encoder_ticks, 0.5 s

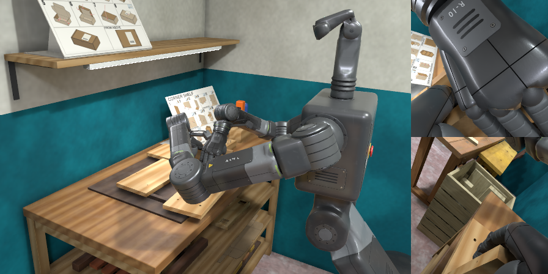R joints 50 29 -47 107 79 -85 -33, 395 -44 133, 0 0 -100, -6 100 0, 35, tips 15 21 124, 21 72 125, 4 72 125, -12 72 122, -27 74 109. L joints 65 16 -61 81 81 -73 -33, 487 -40 129, 0 0 -100, -5 100 0, 35, tips 15 -21 124, 21 -72 125, 4 -72 125, -12 -73 122, -28 -74 109. Torso joints 314. Base. Camera -106 1038 689, 43 -84 -34, -88 -47 3
2615,2375,1515,3260,2949,1083,1668,35,15,21,124,21,72,125,4,72,125,-12,72,122,-27,74,109,2788,2231,1349,2965,2965,1223,1671,35,15,-21,124,21,-72,125,4,-72,125,-12,-73,122,-28,-74,109,314,0,0,2048

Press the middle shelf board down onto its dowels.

2606,2377,1512,3257,2943,1091,1659,36,15,21,124,21,72,125,4,72,125,-12,72,122,-27,74,109,2785,2229,1348,2962,2962,1226,1669,36,15,-21,124,21,-72,125,4,-71,125,-12,-73,122,-28,-74,109,314,0,0,2048
